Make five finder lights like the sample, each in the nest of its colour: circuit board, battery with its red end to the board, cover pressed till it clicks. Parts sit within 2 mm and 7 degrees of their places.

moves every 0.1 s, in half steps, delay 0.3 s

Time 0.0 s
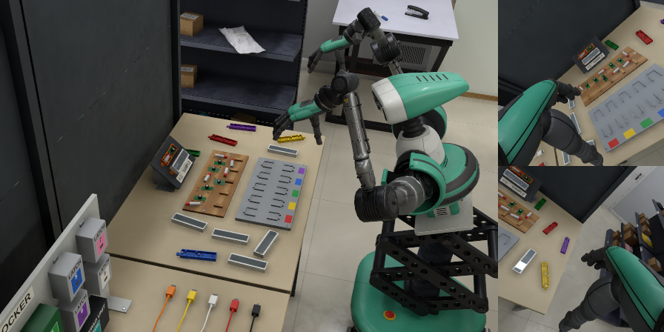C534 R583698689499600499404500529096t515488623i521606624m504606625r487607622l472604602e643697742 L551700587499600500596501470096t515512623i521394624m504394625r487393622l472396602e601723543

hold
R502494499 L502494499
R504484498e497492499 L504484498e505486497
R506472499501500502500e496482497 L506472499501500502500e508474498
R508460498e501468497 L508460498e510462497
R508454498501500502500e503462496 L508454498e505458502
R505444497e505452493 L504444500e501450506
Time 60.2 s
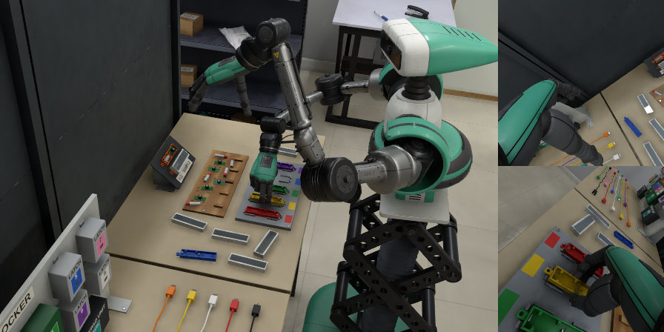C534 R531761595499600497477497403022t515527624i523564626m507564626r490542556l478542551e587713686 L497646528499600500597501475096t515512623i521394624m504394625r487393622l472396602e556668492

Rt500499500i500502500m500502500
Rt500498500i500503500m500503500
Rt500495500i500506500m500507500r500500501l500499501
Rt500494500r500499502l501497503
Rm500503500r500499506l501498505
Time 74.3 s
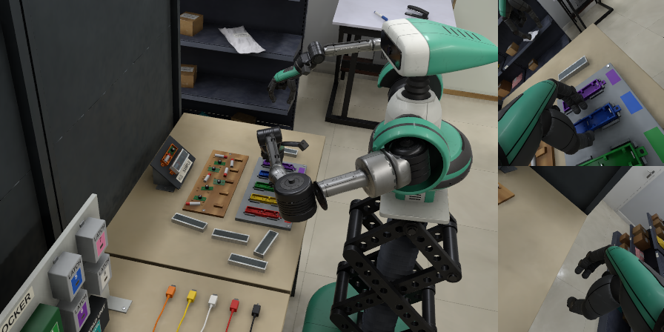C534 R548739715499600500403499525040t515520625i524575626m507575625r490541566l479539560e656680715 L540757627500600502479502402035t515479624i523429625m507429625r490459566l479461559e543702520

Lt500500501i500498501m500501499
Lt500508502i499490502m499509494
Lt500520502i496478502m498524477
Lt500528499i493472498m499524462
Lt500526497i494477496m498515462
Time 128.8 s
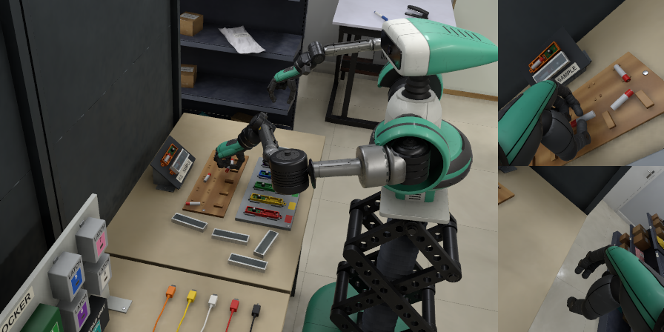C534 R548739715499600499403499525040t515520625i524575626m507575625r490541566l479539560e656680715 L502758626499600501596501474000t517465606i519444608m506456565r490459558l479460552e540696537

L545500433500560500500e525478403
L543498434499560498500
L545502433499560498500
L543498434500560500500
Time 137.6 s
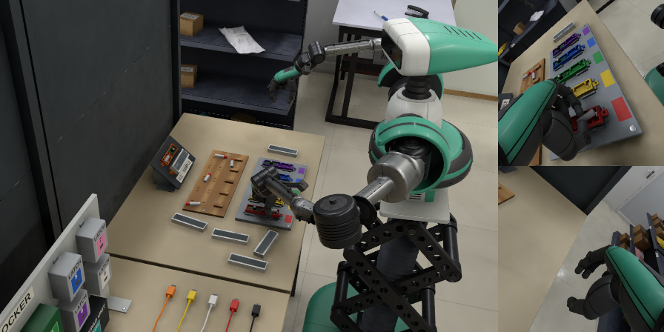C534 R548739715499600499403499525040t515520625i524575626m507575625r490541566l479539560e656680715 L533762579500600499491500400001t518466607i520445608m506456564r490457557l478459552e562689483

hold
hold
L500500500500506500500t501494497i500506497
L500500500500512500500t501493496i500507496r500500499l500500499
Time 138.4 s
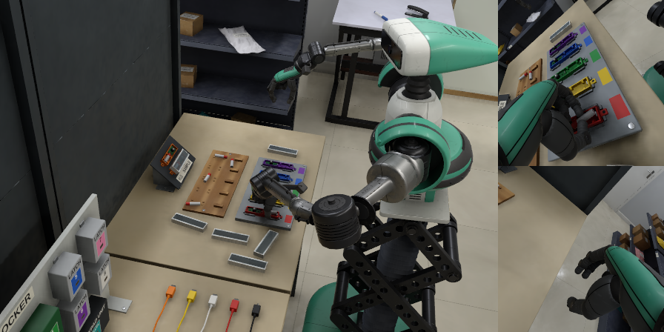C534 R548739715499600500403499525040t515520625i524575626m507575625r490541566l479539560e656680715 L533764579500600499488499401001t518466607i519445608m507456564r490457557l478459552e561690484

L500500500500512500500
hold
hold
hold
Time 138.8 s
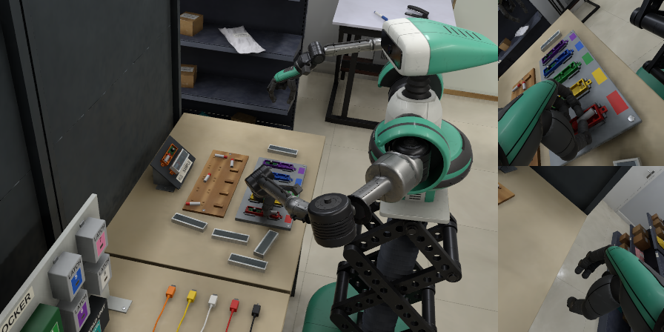C534 R548739715499600500403499525040t515520625i524575626m507575625r490541566l479539560e656680715 L533763579500600499473499404001t519466607i519446608m507456563r490458556l478459551e559690486

L500500500500506500500
L500500500500512500500
L501500502500516500500
L501500502500516500500t500494497i501506497
Lt500498499i500502499
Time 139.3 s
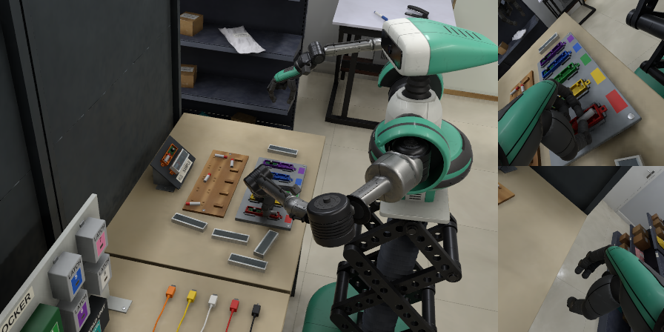C534 R548739715499600500403499525040t515520625i524575626m507575625r490541566l479539560e656680715 L533763579500600499470499405001t519466607i519446608m507456563r490458556l478459551e559691487

Lt500501500i500499500
hold
Lt500502500i500497500
Lt500503500i500497500
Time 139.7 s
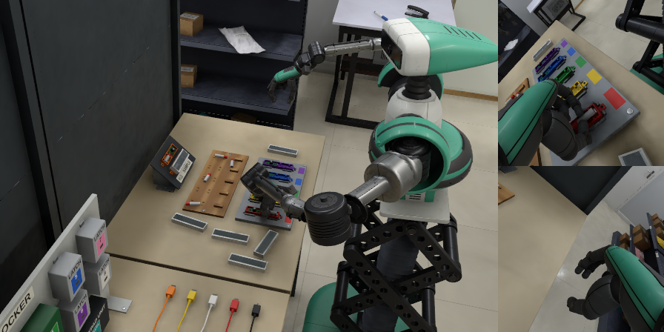C534 R548739715499600500403499525040t515520625i524575626m507575625r490541566l479539560e656680715 L533763579499600499461499408001t519467607i519446608m507456563r490458556l478459551e558691488

Lt500503500i500497500
Lt500501500
Lt500498500
Lt500498500
hold
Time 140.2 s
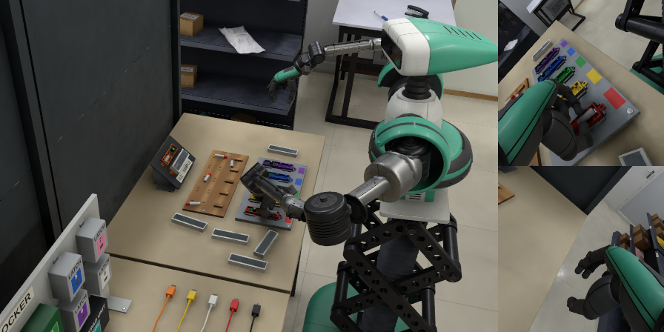C534 R548739715499600499403499525040t515520625i524575626m507575625r490541566l479539560e656680715 L533764579500600499461499408006t519470607i519442608m507456563r490458556l478459551e558691488

hold
L500490500
L502480499
L509482505i499498500m500501504r500502502l501501502
L515492508t499499500m500501507r500501504l500501503e496490502
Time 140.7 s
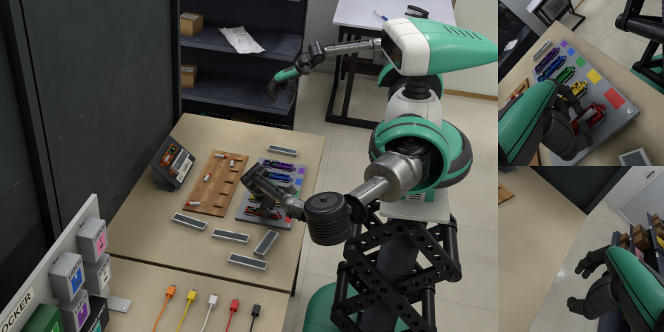C534 R548739715499600499403499525040t515520625i524575626m507575625r490541566l479539560e656680715 L533763579500600499461499408005t519468607i519442608m507456563r490458556l478459551e558691488

L513500509m500501507
L508504507m500500506r500501506l501501506
L505512502t500499499m500500504
L504520500t500499499r500501505l501501504
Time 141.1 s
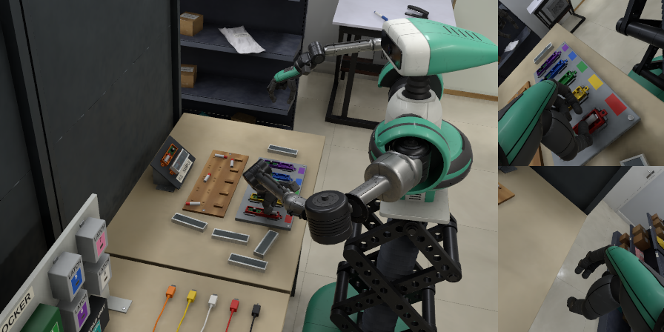C534 R548739715499600500403499525040t515520625i524575626m507575625r490541566l479539560e656680715 L535761580499600499461499408005t518468607i518440608m507457568r490459559l478460554e558690488

L502524499m500500502r500500502
L502528499
L500526500t500501503
hold
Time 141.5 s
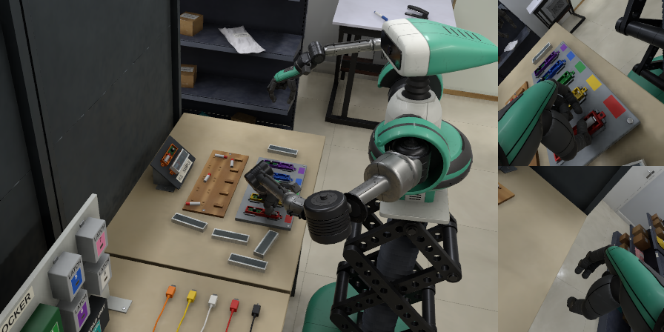C534 R548739715499600500403499525040t515520625i524575626m507575625r490541566l479539560e656680715 L536763581499600500461499408003t517466605i518440608m507457573r490460565l479461559e557690488

L502508499
L502498499t500503505
L500490500499500498500t501504506
L500484500t501504505
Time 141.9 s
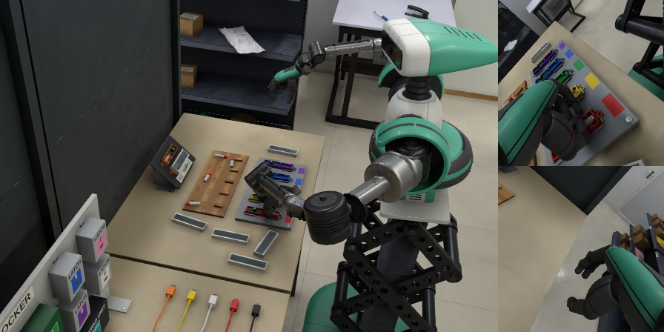C534 R548739715499600500403499525040t515520625i524575626m507575625r490541566l479539560e656680715 L536764581499600499461499408001t517465603i518440608m507457574r490460565l479461559e557691489

L499486498
Lt500500499
Lt500498498r500500501
Lt500498498
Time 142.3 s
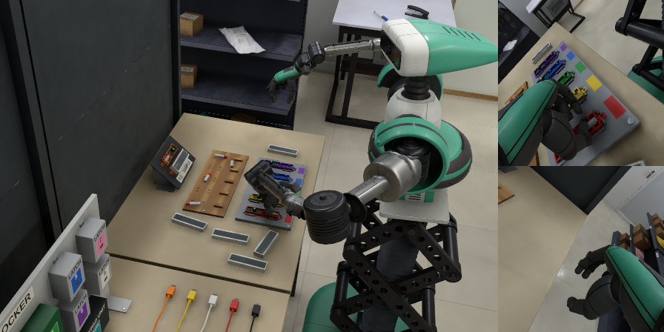C534 R548739715499600499403499525040t515520625i524575626m507575625r490541566l479539560e656680715 L536762581500600499461499408005t518468609i518440608m507457574r490460565l479461559e557690488

L500498500
L498492501t500499499
L492484502
L475484503500494500500
L454490507500490500500t499503500i499497500
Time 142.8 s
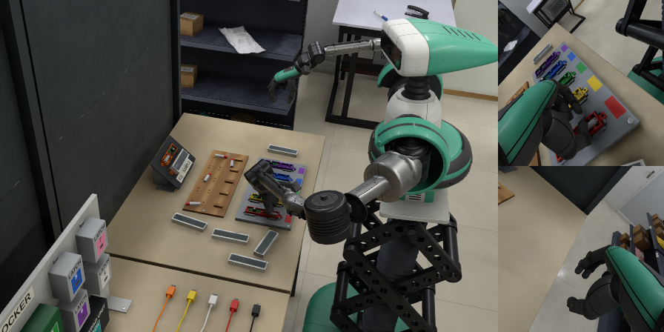C534 R548739715499600499403499525040t515520625i524575626m507575625r490541566l479539560e656680715 L536761581500600499461499408004t518467607i518440608m507457574r490460566l479461559e558690488

L433496509500486500500e482496522
L420498510500482500500t500503500e477496529
L407500510501480502500e476498532
L401502511501478502500
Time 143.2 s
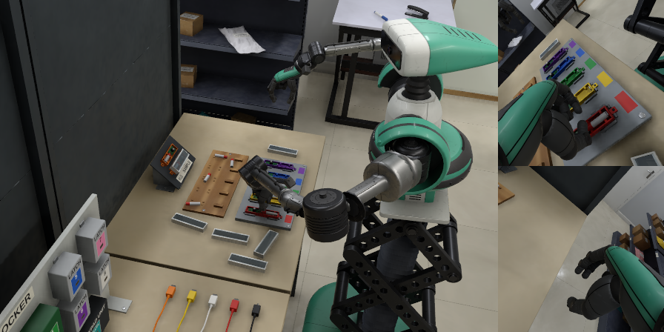C534 R548739715499600500403499525040t515520625i524575626m507575625r490541566l479539560e656680715 L527759582500600499467499406006t517468606i518437608m507457574r490460566l479461559e555690491

L397500513501478502500
L399502512500478500500
L399502512500478500500
L400502514501476502500e473506558
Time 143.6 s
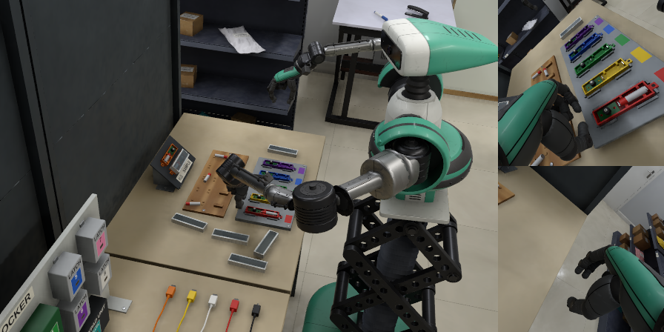C534 R548739715499600500403499525040t515520625i524575626m507575625r490541566l479539560e656680715 L507759585500600500481500402008t518470606i518437608m507457574r490460566l479461559e550690499

L408502512501478502500e477504556
L418502510501482502500e481506556
L435508508501486502500
L450508507501488502500
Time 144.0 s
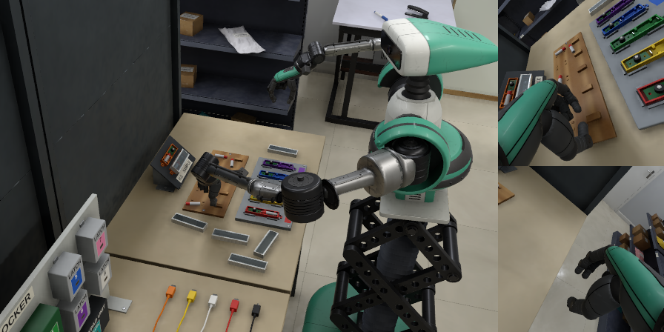C534 R548739715499600500403499525040t515520625i524575626m507575625r490541566l479539560e656680715 L487759588501600500497500400008t518470606i518437608m507457574r490460566l479461559e544692510

L469512504
L485514501499496503500
L496510500
hold
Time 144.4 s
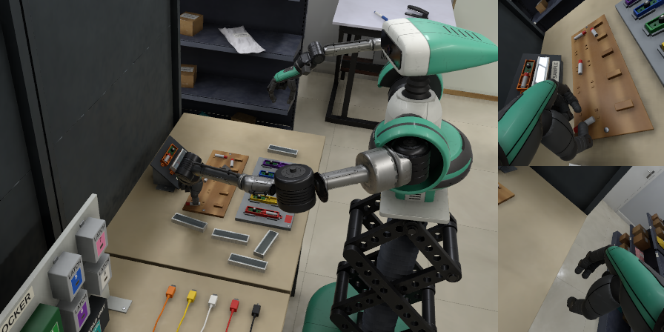C534 R548739715499600500403499525040t515520625i524575626m507575625r490541566l479539560e656680715 L477760589501600501505501400008t518470606i518437608m507457574r490460566l479461559e542694518

hold
hold
hold
L499504498
L499508498
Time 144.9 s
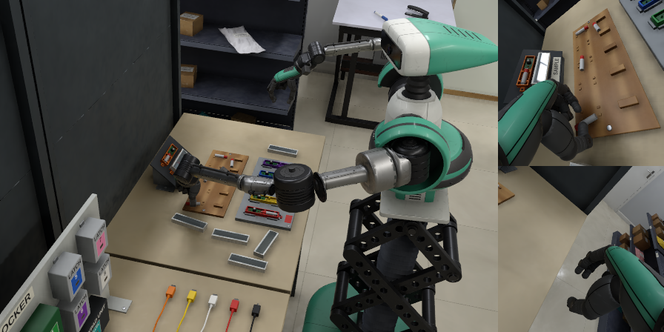C534 R548739715499600499403499525040t515520625i524575626m507575625r490541566l479539560e656680715 L476762589500600501506501400008t518470606i518437608m507457574r490460566l479461559e542695520

L500512500
L500512500
L500512500
L500510500
L500506500
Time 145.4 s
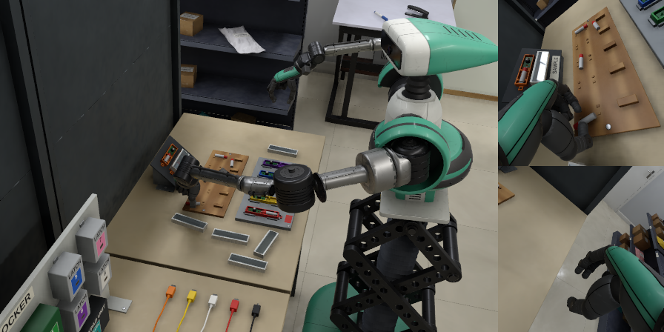C534 R548739715499600499403499525040t515520625i524575626m507575625r490541566l479539560e656680715 L476764589500600501506501400008t518470606i518437608m507457574r490460566l479461559e542697521

hold
hold
Lt500497500i501503500
Lt500495500i501505500
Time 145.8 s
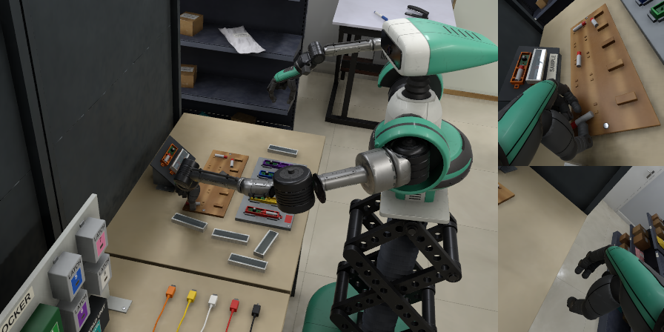C534 R548739715499600499403499525040t515520625i524575626m507575625r490541566l479539560e656680715 L475766589500600501506501400008t518470606i518437608m507457574r490460566l479461559e542697521

Li501506500
Li500506500
Li500506500
Lt500499500i501506500
Lt500501499i500502498
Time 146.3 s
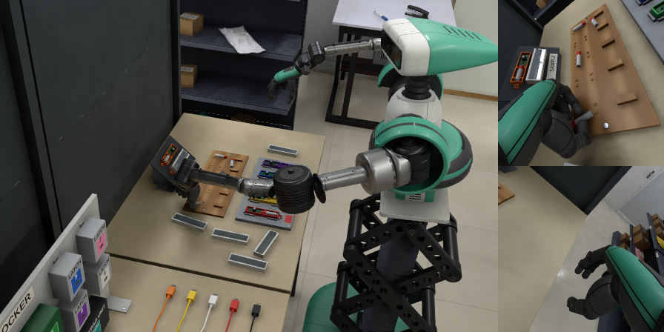C534 R548739715499600499403499525040t515520625i524575626m507575625r490541566l479539560e656680715 L476766589500600501506501400001t518465606i519442608m507457574r490460566l479461559e542697521

Lt500498498i501503497m500500498r500500497l500499498
Lt500497497m500500497l500500497
Lt501495498i501504499m500500497r500500497
Lm500500497r500500497l501500498
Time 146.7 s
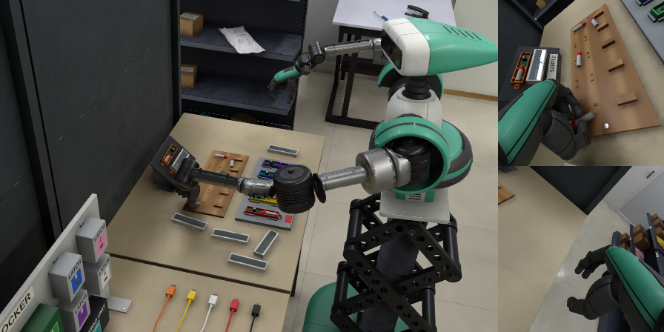C534 R548739715499600499403499525040t515520625i524575626m507575625r490541566l479539560e656680715 L476766589500600501506501400000t518466607i519445608m507457574r490460566l479461559e542697521

Li500505498m500500497r500500497l501499498
Lm500500497r500500497l501499498
hold
L500492500m500500497r500499498l500500498
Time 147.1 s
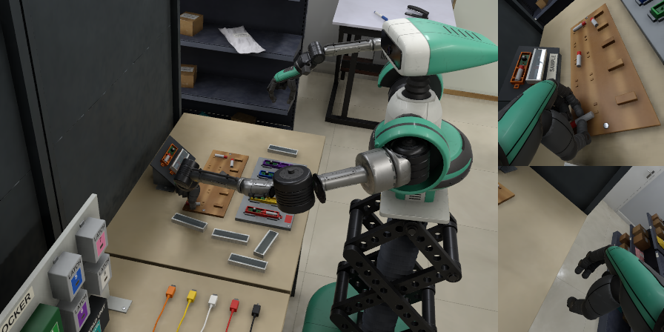C534 R548739715499600499403499525040t515520625i524575626m507575625r490541566l479539560e656680715 L476766589500600501506501400000t518466606i519445609m507457570r491460562l479460556e542697521

L502482499
L510468502
L523460502500502500500t500496498m500499498r499499499l500499499
L549462505500506500500e508470454
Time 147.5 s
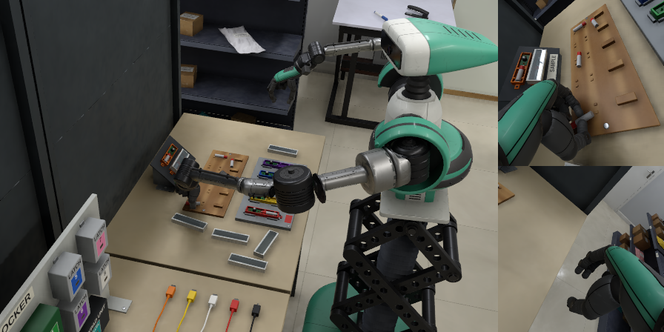C534 R548739715499600499403499525040t515520625i524575626m507575625r490541566l479539560e656680715 L476765589500600501506501400000t518466606i519445609m507457567r491460559l479460554e542697521

L574470506500508500500e515470441
L598484509500510500500r500499499e522476436
L610492510500512500500e523482439
L617498511502514499500e524486446
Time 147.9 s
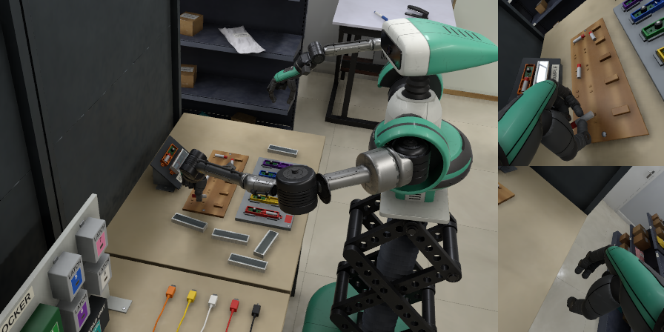C534 R548739715499600499403499525040t515520625i524575626m507575625r490541566l479539560e656680715 L482758590499600500503500400000t518466606i519445609m507456564r490459558l479459552e543693515

L620500512501514497500e523488453
L618498513499512498500e523488460
L615500512499512498500e518490469
L606500512502512499500e515492477
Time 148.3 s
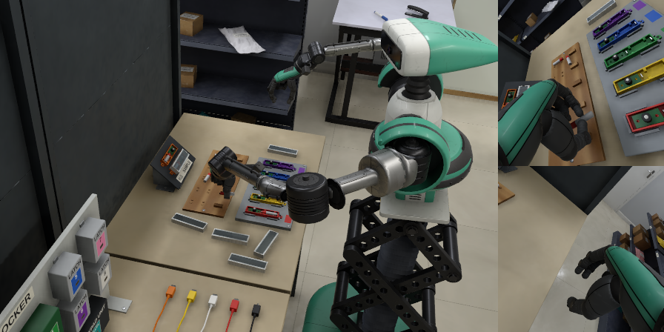C534 R548739715499600499403499525040t515520625i524575626m507575625r490541566l479539560e656680715 L508756592499600501494501400000t518466606i519445609m507456564r490458558l479459552e549688500

L596508508501512497500
L575510507499508498500
L558516505499506498500
L534518505
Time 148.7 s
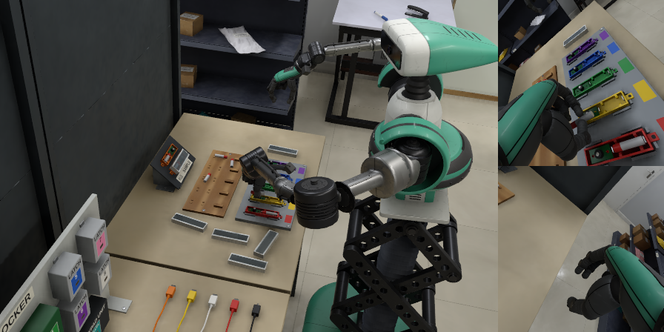C534 R548739715499600499403499525040t515520625i524575626m507575625r490541566l479539560e656680715 L529757594499600501486501401000t518466606i519445609m507456564r490458558l479459552e552686495

L516518501
L504512500
hold
L500500500500502500500
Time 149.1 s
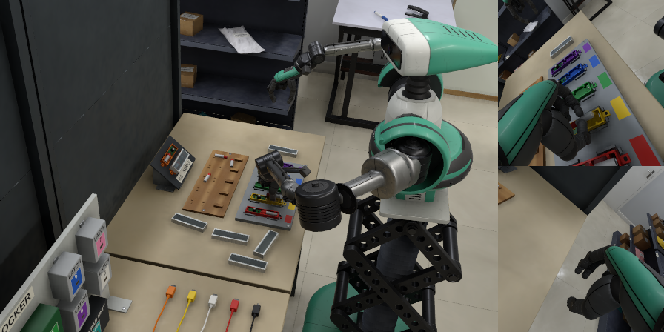C534 R548739715499600499403499525040t515520625i524575626m507575625r490541566l479539560e656680715 L537760595499600500483500401000t518466606i519445609m507456564r490458558l479459552e553687494

hold
hold
L500500500500502500500
L500500500500506500500
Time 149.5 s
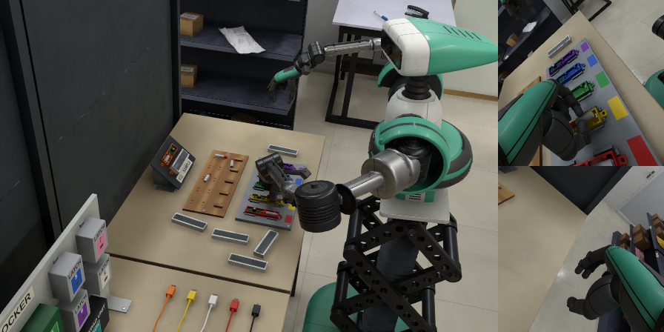C534 R548739715499600499403499525040t515520625i524575626m507575625r490541566l479539560e656680715 L538761595499600500482500402000t518466606i519445609m507456564r490458558l479459552e552688494

L500500500500506500500
L500502500500504500500
L500506500
L500510500500502500500
L500510500
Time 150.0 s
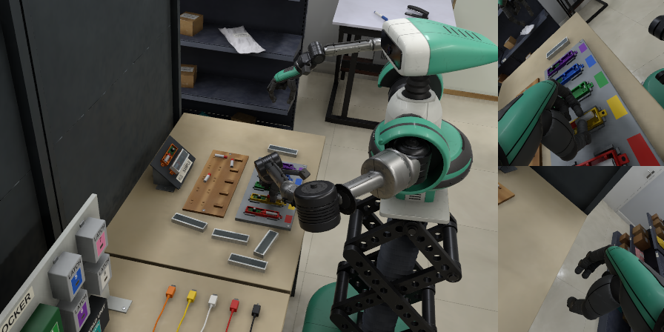C534 R548739715499600500403499525040t515520625i524575626m507575625r490541566l479539560e656680715 L538761595499600500480500402000t518466606i519445609m507456564r490458558l479459552e552688495

L500508500t500497499i501504498
Lt500499499i500501499
Lt500501500i500499500
Lt500502500i500498500
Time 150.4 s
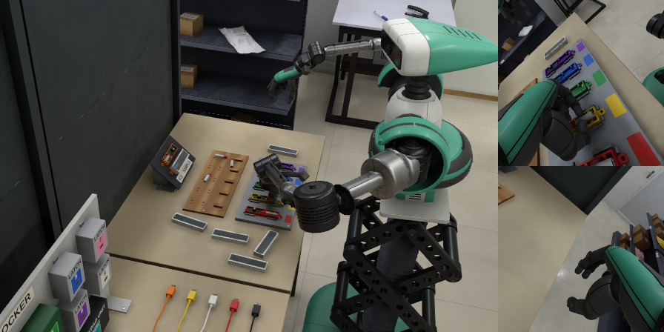C534 R548739715499600500403499525040t515520625i524575626m507575625r490541566l479539560e656680715 L538763595499600500478500402000t518466606i519445609m507456564r490458558l479459552e552689495

L500502500t500503500i500498500
Lt500503500i499497500
Li499496501
Lt500499500i499496501
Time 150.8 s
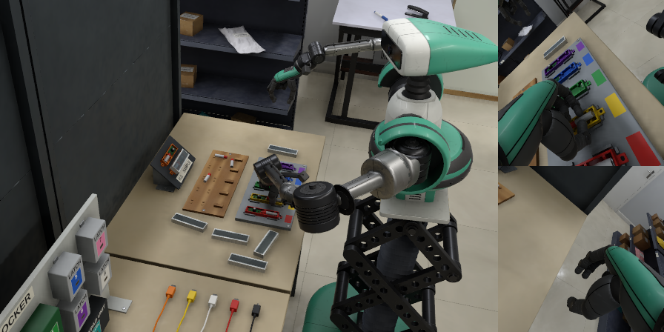C534 R548739715499600499403499525040t515520625i524575626m507575625r490541566l479539560e656680715 L538764595499600500478500402001t518467606i519445608m507456564r490458558l479459552e552689495

Li499496501
hold
Li499498501
Li499498502
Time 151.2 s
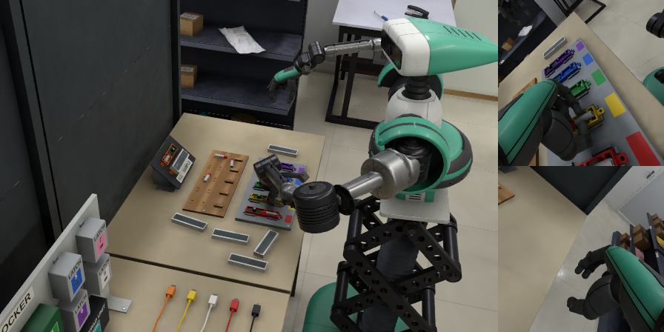C534 R548739715499600500403499525040t515520625i524575626m507575625r490541566l479539560e656680715 L538764595499600500478500402005t518469606i518442608m507456564r490458558l479459552e552689495

hold
L500498500
L500490500
L499482503
L500482509i500499499m500500502r500501502l500501501
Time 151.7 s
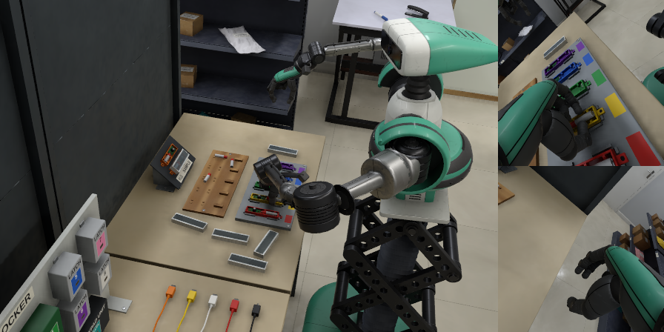C534 R548739715499600500403499525040t515520625i524575626m507575625r490541566l479539560e656680715 L538763595499600500478500402005t518468606i518440608m507456564r490458558l479459552e552689495

L503490514t500499500m500501505r500502503l500502503e492490511
L504500512i500501498m500500506r500503504l500502505
L502506508m500500506r500502503
L502514504m499500505r500500502l500500503
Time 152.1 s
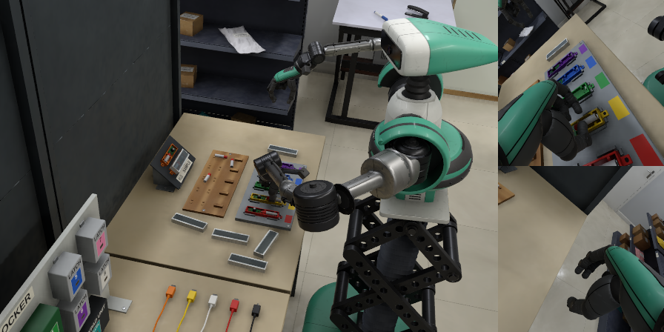C534 R548739715499600500403499525040t515520625i524575626m507575625r490541566l479539560e656680715 L538761596499600500478500402006t518468606i518438609m507456565r490459559l479460553e552688495

L501520502m499500502r500500502
L500522500m500500502r500500502l501500502
L501526497r500500502
L501522497
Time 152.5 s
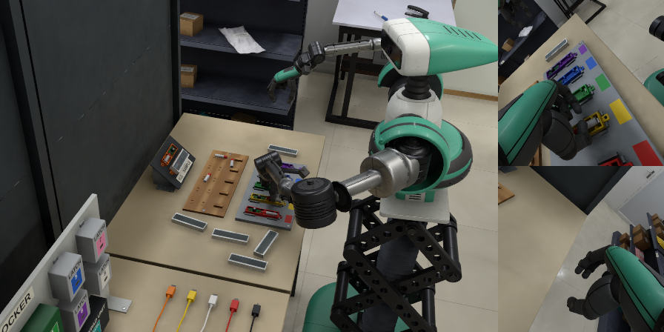C534 R548739715499600499403499525040t515520625i524575626m507575625r490541566l479539560e656680715 L538762597499600500478500402004t518467606i518439608m506456573r490461563l478461558e550688497

Lt500502503r500499501
L500508500t500503504r500499501
L500498500t500504506
L500488500
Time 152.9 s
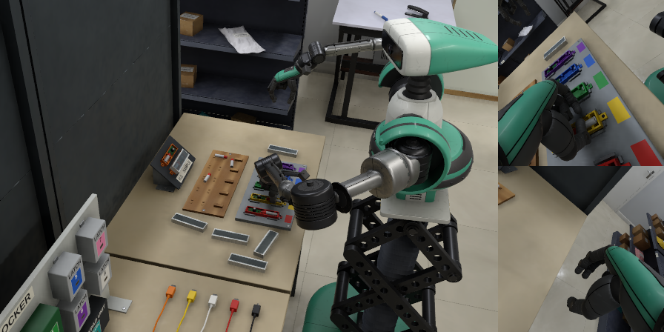C534 R548739715499600500403499525040t515520625i524575626m507575625r490541566l479539560e656680715 L538764597499600500478500402002t517465603i518439608m507456574r490460565l479461559e550689498

L499482498t500504505
L499486498
Lt500499499
Lt500498498
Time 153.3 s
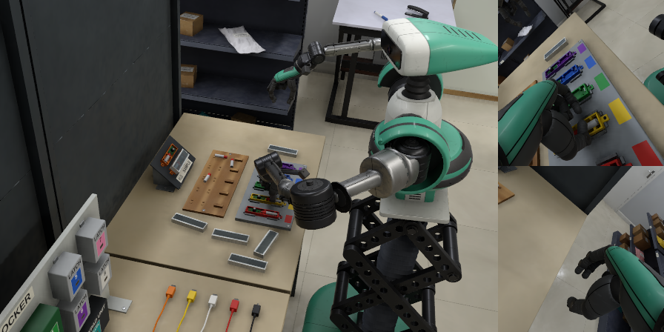C534 R548739715499600499403499525040t515520625i524575626m507575625r490541566l479539560e656680715 L538763598499600500478500402005t517467608i518439608m507456574r490460566l479461559e550689498

hold
Lt500499499
Rt500496501i499504501m499496498
Rt500487501i497515501m498483488
Rt500476500i495525500m499471468
Rt500473498i494525497m500475458
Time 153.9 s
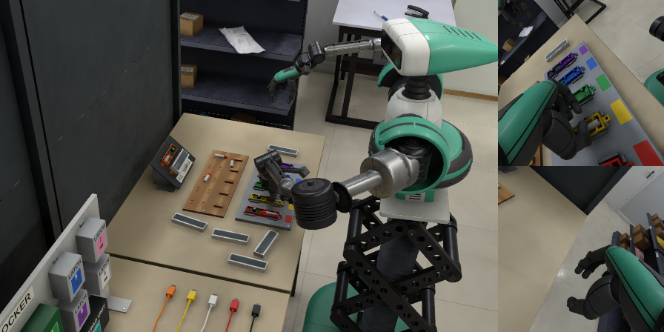C534 R548739715499600499403499525040t515520625i524575626m507575625r490541566l479539560e656680715 L538761597499600500478500402004t517467607i518439608m507456574r490460566l479461559e551688497

Rt500480497i494516496m501487464
Rm501498485
Rm501499494
Rm500500497
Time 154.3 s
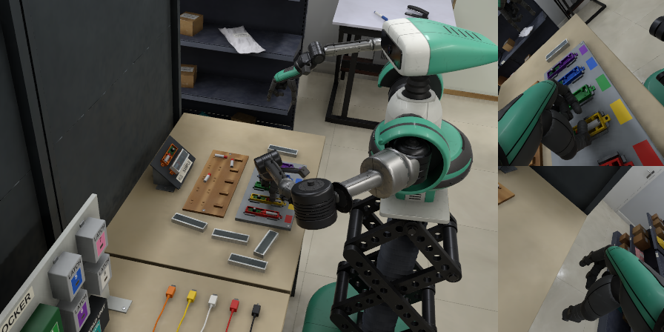C534 R548739715499600499403499525065t515493625i518601625m505544587r490541566l479539560e656680715 L538761597499600500478500402004t517467607i518439608m507456574r490460566l479461559e551688497

hold
hold
Rm500500499
hold
